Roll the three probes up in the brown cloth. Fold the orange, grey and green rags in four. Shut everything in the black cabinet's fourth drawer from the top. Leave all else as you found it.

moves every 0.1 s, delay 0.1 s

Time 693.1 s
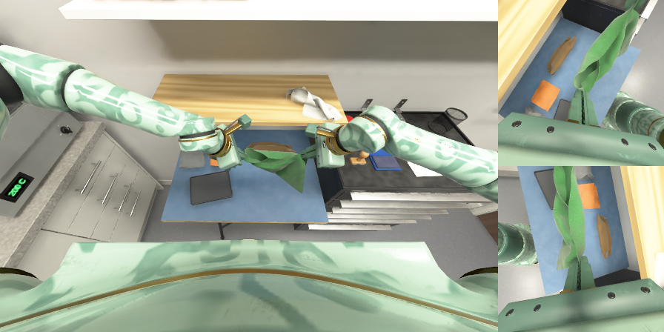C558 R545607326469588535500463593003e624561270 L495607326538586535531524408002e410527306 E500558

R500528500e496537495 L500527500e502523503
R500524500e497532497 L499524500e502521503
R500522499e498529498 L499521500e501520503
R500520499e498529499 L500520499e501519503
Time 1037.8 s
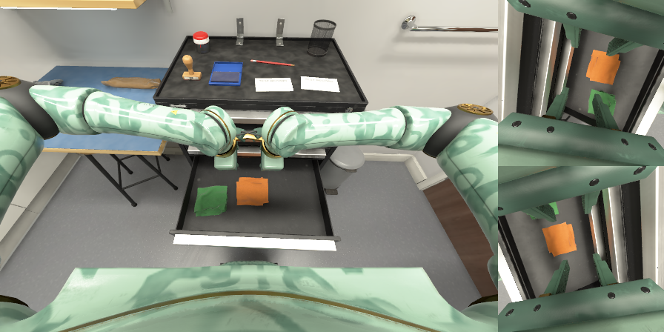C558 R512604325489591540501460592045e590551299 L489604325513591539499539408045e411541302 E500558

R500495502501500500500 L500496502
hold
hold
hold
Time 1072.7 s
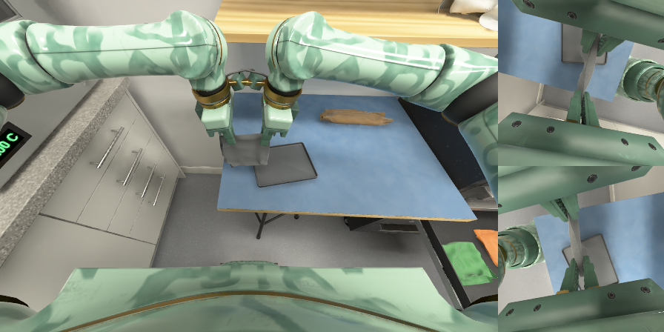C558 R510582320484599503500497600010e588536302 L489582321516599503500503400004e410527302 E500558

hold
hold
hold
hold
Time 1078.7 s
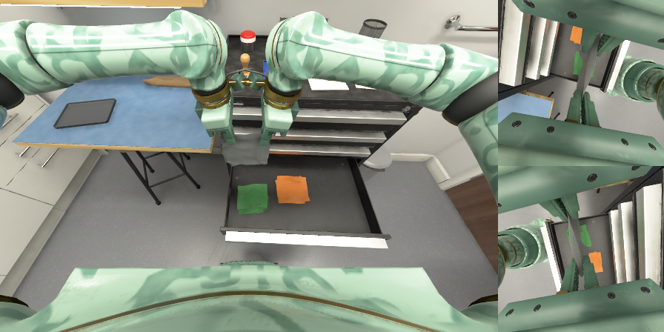C558 R510582320485599503500497600010e585536302 L489582321516599503500503400004e407527302 E500558

B500433498
B500434498
B500434499
B500434499
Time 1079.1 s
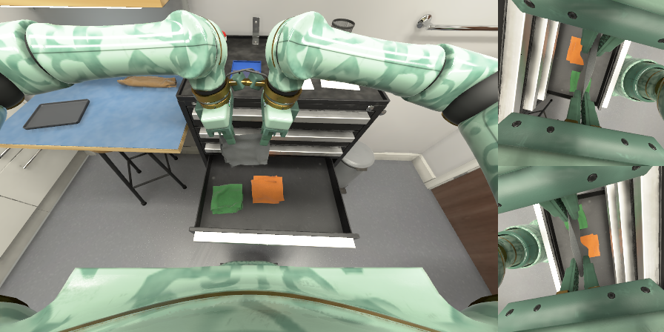C558 R510582320484599503500497600010e585536302 L489582321516599503500503400004e407527301 E500558

B500436498
B500437499
B499440499
B499443499
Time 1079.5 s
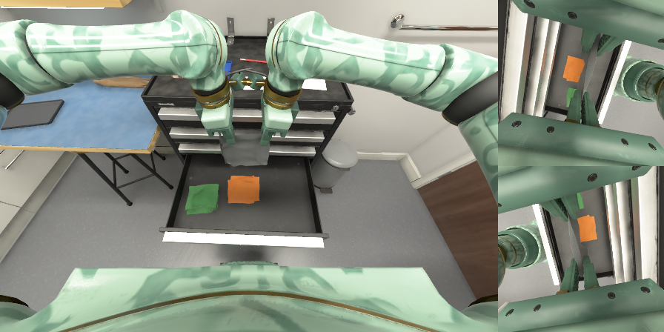C558 R510582320484599503500497600010e585536302 L489582321515599503500503400004e407527301 E500558

B500446499
B500451499
B500456499
B500459499
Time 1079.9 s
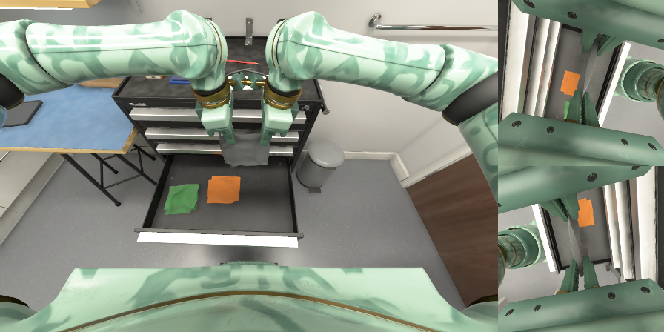C558 R510582320484599503500497600010e586536302 L489582320516599503500503400004e408527301 E500558

B500464499
B500470499
B500476499
B500482500
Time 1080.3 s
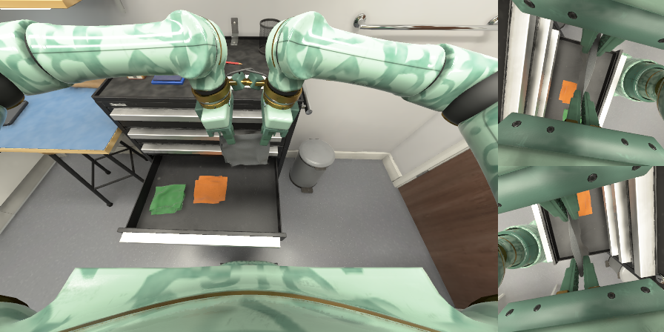C558 R510582320484599503500497600010e587536302 L489582321515599503500503400004e408527301 E500558

B500488500
B500494500
hold
hold
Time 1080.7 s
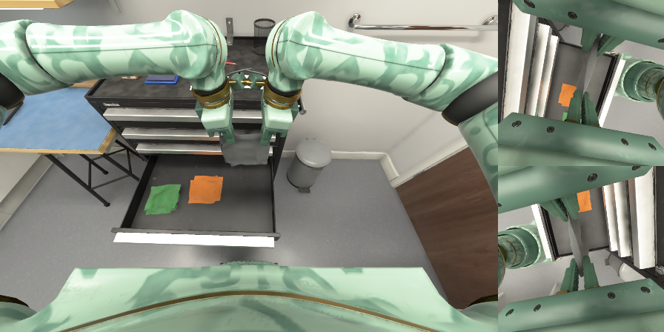C558 R510582320484599503500497600010e588536302 L489582321515599503500503400004e410527302 E500558

hold
hold
hold
hold
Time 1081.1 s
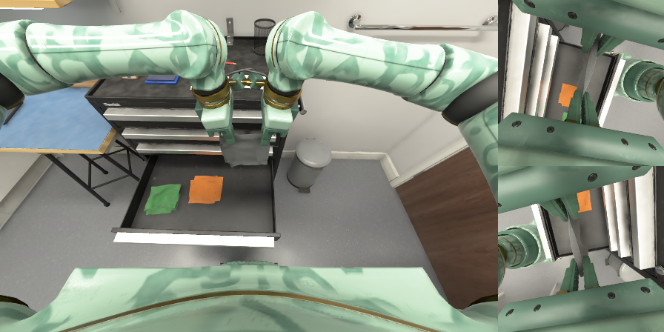C558 R510582320484599503500497600010e588536302 L489582321516599503500503400004e410527302 E500558

hold
R500507500502500500500 L500507500501500500500
R500516500503500500500 L500516500503500500500
R500525501505500500500 L500525501505500500500
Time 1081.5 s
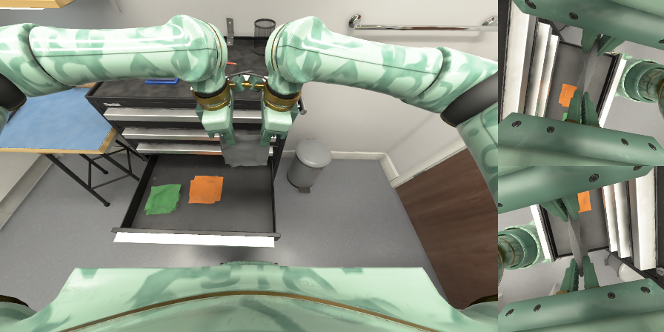C558 R510584321484599505500495600010e588536302 L489584321516599504500504400004e410528302 E500558

R499531501507500500500 L499531501507500500500
R499533501508500500500 L500534501508501500500
R499534501507501501500 L500534502508501500500
R500533502507501501500 L500532502507500499500
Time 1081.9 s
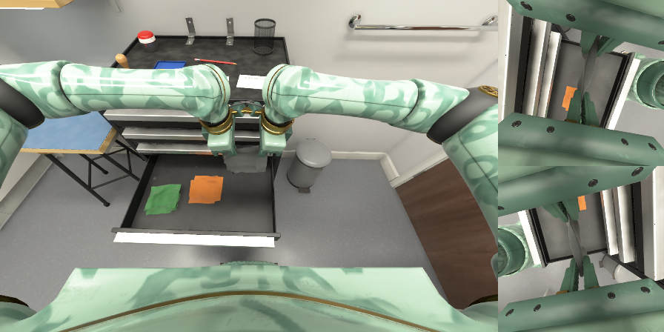C558 R510597321485598514500486599010e589545301 L489597321515598514499514401004e410536302 E500558

R500533502508500500500 L500533502508500499500
R500532503509500500500 L499533503509500500500
R499531505511500500500 L500531505511501500500
R500531508513501500500 L500531509513501500500
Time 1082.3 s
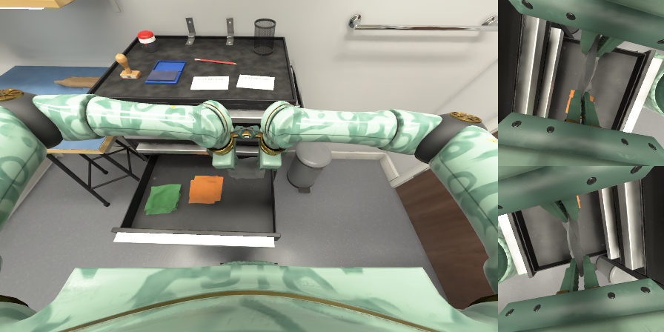C558 R510612323485595526501474597010e589556298 L489612323516596525499526403004e409546300 E500558

R499530512514501500500 L500530513514501500500
R499529515514501501500 L500529516514500499500
R499529517515500501500 L500529518515500499500
R500527518515500500500 L500527518515501500500
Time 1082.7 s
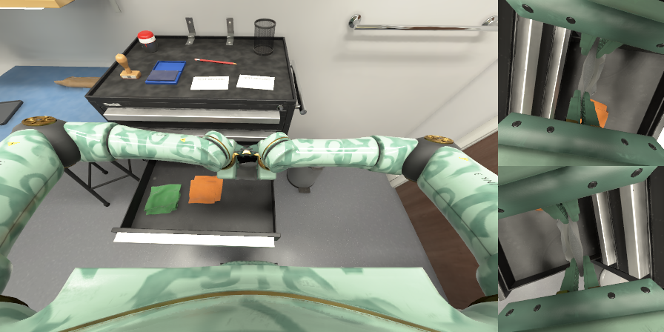C558 R510625328485589544502456590010e589566294 L489625329517589543499544410004e410557298 E500558

R500526518514501500500 L500526518515501500500
R500525518514501500500 L500525518515500499500
R500524518515500500500 L500524518515500499500
R500523518515500500500 L500522519515500499500
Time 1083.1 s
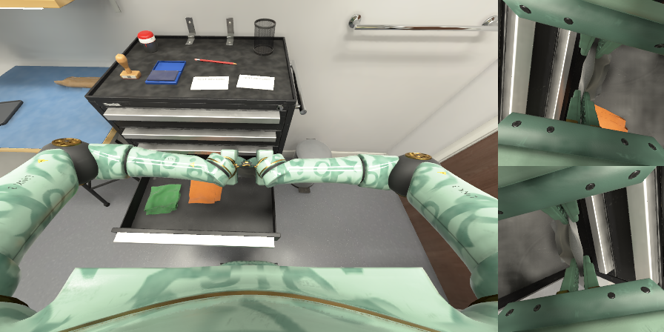C558 R510636336486578561502438579010e586575290 L489636337517578560498562421004e412567294 E500558

R500521517514500500500 L500521518514500500500
R500517515512500500500 L500517515512500500500
R501511512509500500500 L500511512509500500500
R500505506 L500505506
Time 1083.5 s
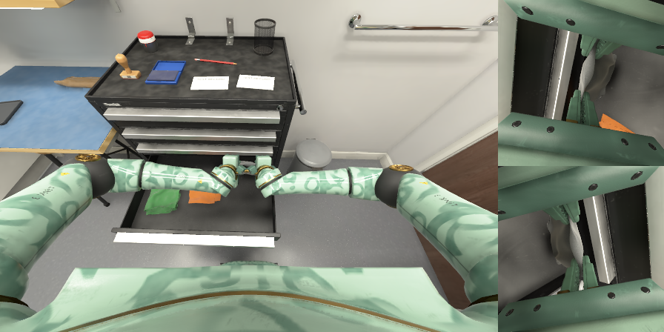C558 R510645343487565574502425566009e583581286 L489644343518566573498575433004e416576290 E500558

hold
hold
hold
L500500500501500500500
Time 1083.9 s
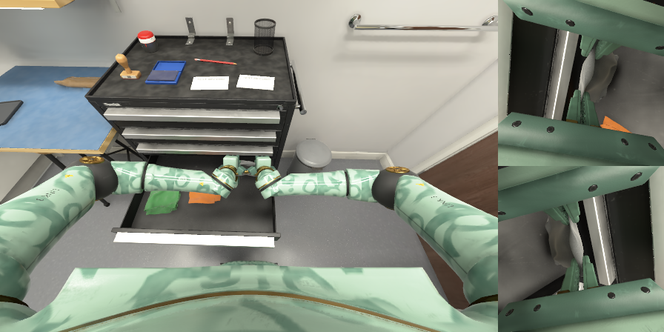C558 R510645344487564576502424564009e582582286 L489645345518564575498576435004e417577290 E500558

hold
R501499500
R501499501 L500499500
hold
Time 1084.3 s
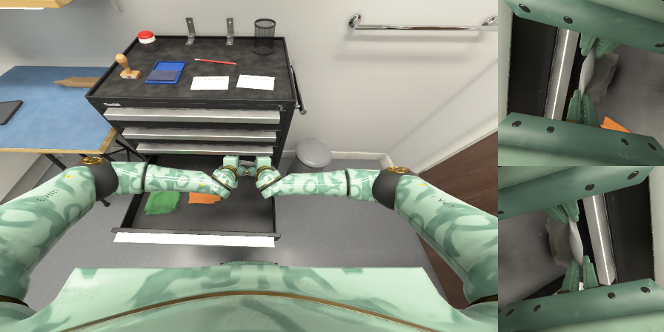C558 R510645344487564576502424564009e582582286 L489645345518563575498577436004e417577290 E500558

hold
hold
hold
hold
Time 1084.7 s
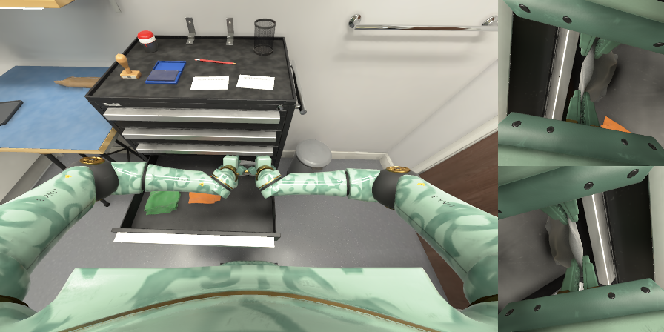C558 R510645344487564576502424564009e582582286 L489645345518563575498577436004e417577290 E500558

hold
hold
R500503500501500500500 L500502500
R501507500 L500506501501499499500
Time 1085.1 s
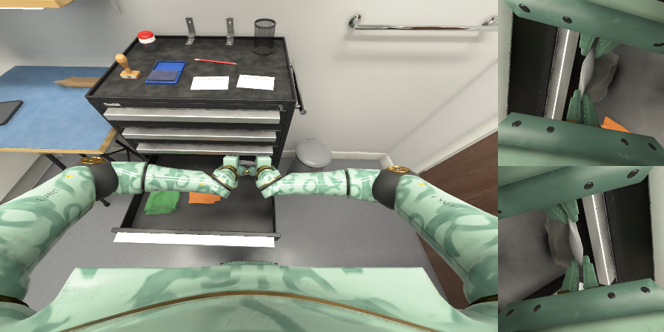C558 R510645344487564576502423564009e582582286 L489645345518563575498577436004e417577290 E500558

R501511500502500500500 L501510501502499499500e506505499
R500513500503499500500 L501512500503500500500
R500514498 L500513498
R500513496501500500500 L499513496501500500500
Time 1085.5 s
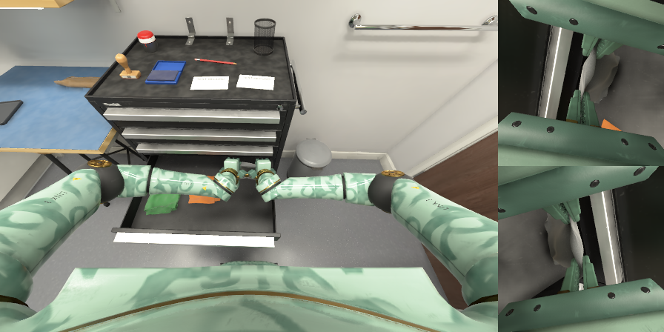C558 R510651345486561578501422562009e580584285 L489650345517561577499578438004e419579289 E500558

R499512492 L500512493
R500511490499500500500 L500511490499500500500
R500509487497500501500e500502498 L500509486497500500500
R500508484496500501500 L500508484496500500500
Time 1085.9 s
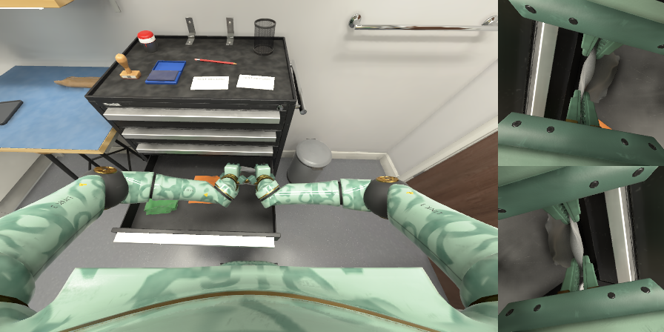C558 R510656341486562577501422563009e579587282 L489655342517562577499578437004e420582287 E500558

R500507484496500500500 L500507484496500500500
R500508485495500499500 L499508484495500500500
R500508485494500500500 L499509485494500500500
R500509485494500500500 L500509485494500500500e500499500
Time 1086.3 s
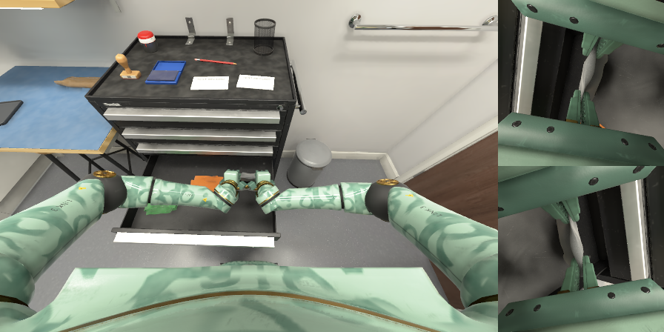C558 R510659335486567573501426568009e580588281 L488659335518567572499573432004e419584285 E500558

R500510485493500500500 L500509485493500500500
R499510485493500500500 L500509486493500501500
R499511486492500500500 L499511486492500501500
R500511487491500500500 L500512486491500500500
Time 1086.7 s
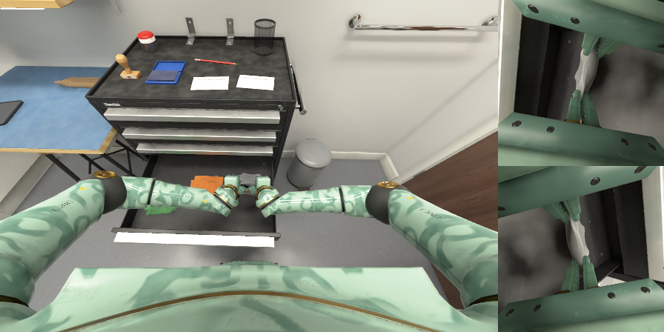C558 R510664328486574566502434575009e580589280 L488663329517574565498566425004e419584285 E500558

R500511487491500500500 L500512487491500500500
R500512486491500500500 L499512487491500500500
R499513486491500500500e497498504 L499512487491500500500
R499512487491500501500 L499512487491500500500
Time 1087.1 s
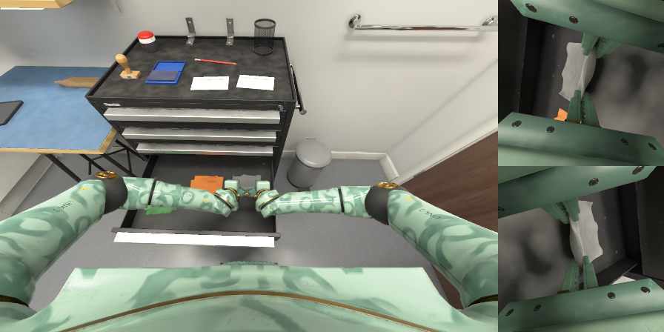C558 R510669323486582556502444583009e580589280 L488669324517582555499556417004e419584285 E500558

R500510491492500500500 L500510489492500500500
R500507493494500500500 L500507492494500500500
R500503496497500500500
R500501498 L500501499
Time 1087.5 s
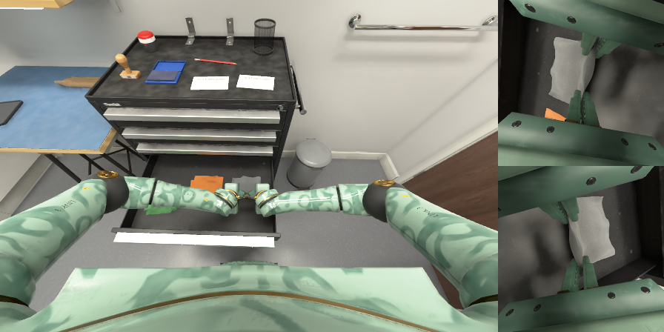C558 R509673319485587548502452588009e579589281 L488672320517587547499547412004e420584285 E500558

L501500500499500500500
hold
L500499500
hold
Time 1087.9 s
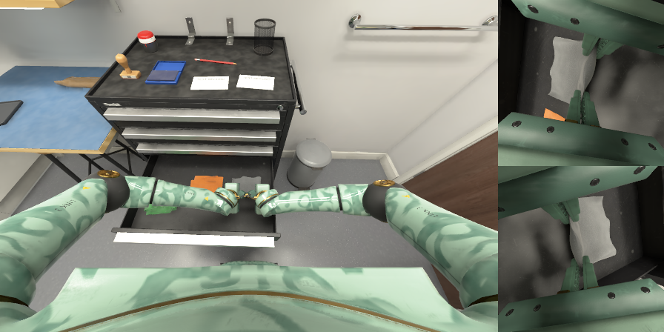C558 R510673319485587547502453588009e578589281 L488673320517587546499547412004e420584285 E500558

R500501498498500500500 L500501498499500500500
R500503497497500500500 L500504497498500501500
R500506496496500500500 L500507495496501501500
R500508494495500500500 L500508494495501500500
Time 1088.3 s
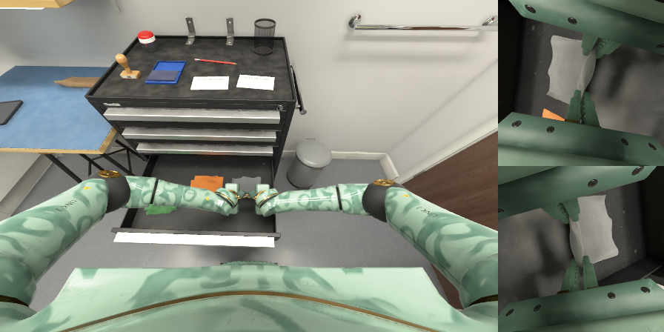C558 R510674318485588545502455589009e578589281 L488674319516588544498545411004e420584286 E500558

R500507494495500500500 L499506496495500500500
R500504496496500500500 L499504496496500500500
R500502498 L500502498
L500501499
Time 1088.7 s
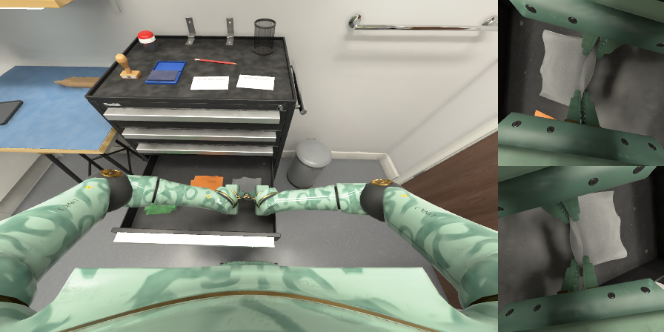C558 R509677316485591539503461592009e577589281 L488676317517591538497539408004e421584286 E500558

hold
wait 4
L501500499e503498503
hold
hold
